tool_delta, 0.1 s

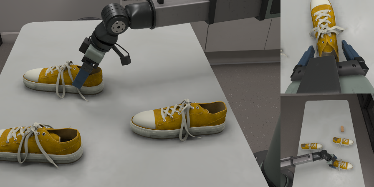R -174 568 885, -50 87 7, 14 0 99, 94. Camera 620, 0 59 81, 100 -1 0

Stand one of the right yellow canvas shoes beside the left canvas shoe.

R506501523
